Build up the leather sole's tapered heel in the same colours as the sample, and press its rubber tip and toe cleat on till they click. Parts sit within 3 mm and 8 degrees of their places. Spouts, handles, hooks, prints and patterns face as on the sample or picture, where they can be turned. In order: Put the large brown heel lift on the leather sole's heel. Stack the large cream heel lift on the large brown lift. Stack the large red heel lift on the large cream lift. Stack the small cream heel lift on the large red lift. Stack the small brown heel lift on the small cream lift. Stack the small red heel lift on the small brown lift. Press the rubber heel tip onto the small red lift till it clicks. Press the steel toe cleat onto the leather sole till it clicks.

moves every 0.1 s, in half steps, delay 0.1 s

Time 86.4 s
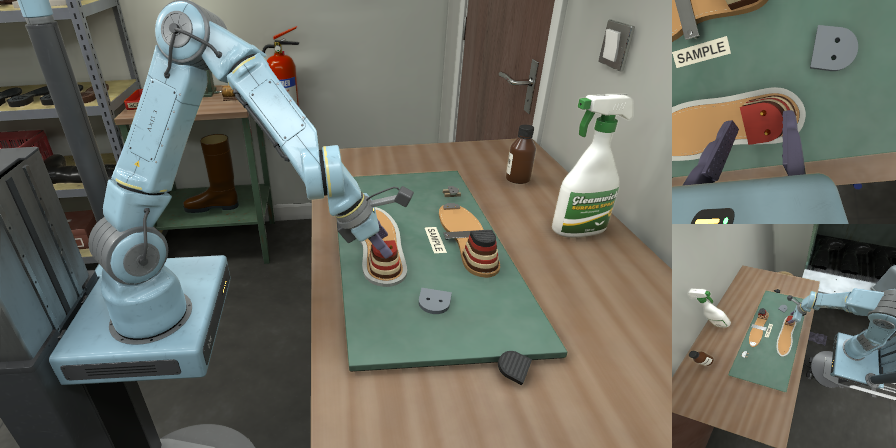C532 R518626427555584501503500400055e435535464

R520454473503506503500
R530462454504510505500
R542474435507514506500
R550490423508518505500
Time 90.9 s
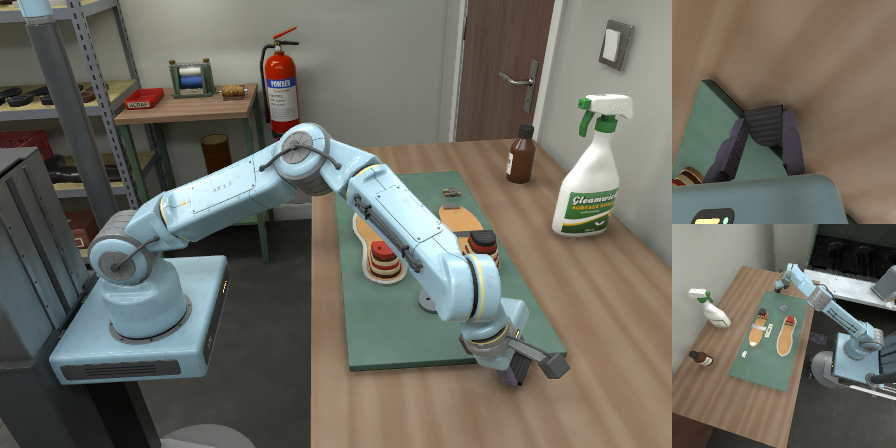C532 R559644367544590502446528421040e486580428

R500496500
R500492500
R500486500500498500500
R499478503500496500500
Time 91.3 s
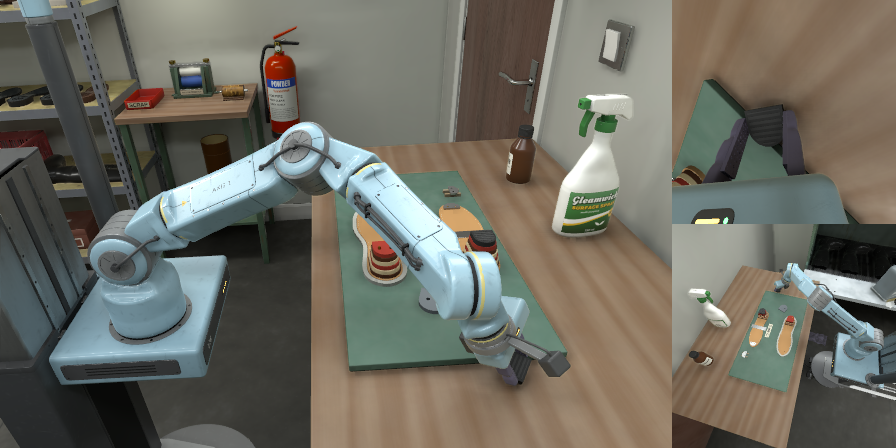C532 R559643367544590502446528420040e486579428

R495470508498490501500
R491466516496482500500
R487468522496474500500
R486474525496470500500
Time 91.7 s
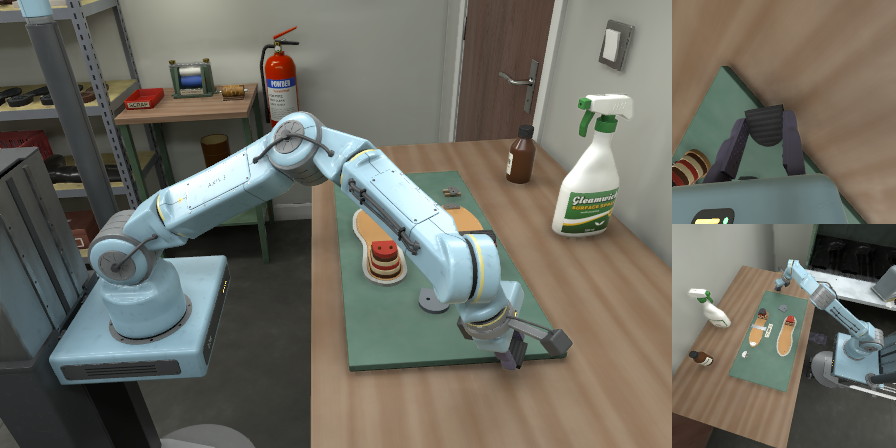C532 R557636370544590505457526413040e483574429

R485476527496466500500
R482478531496464500500
R482480531496464500500
R482482532495464498500
